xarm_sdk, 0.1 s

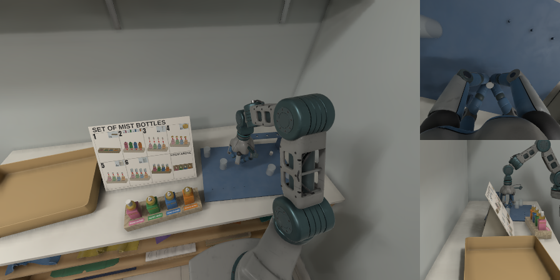R 528 -92 52, 0 0 -100, 52 86 0, 11, tips 0 -15 156, 14 0 156, 0 15 157, -16 0 157. Base. Camera 21 148 717, 71 -13 -70, -18 -98 0
arm.set_servo_cartesian([528.0, -92.3, 51.9, -179.9, 0.2, 148.9])
arm.set_gripper_position(58)
arm.move_thumb(0.0, -14.9, 156.2)
arm.move_index(14.2, 0.0, 156.0)
arm.move_middle(0.0, 15.2, 156.9)
arm.move_ring(-15.9, 0.0, 156.6)
base.move(0.0, 0.0, 0.0)

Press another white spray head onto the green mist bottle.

arm.set_servo_cartesian([514.3, -59.3, 83.0, -179.9, 0.0, 149.1])
arm.set_gripper_position(0)
arm.move_thumb(0.0, -3.0, 150.0)
arm.move_index(-3.4, 0.0, 146.0)
arm.move_middle(0.0, -5.0, 145.5)
arm.move_ring(2.9, 0.0, 146.1)
base.move(0.2, 0.1, 0.0)
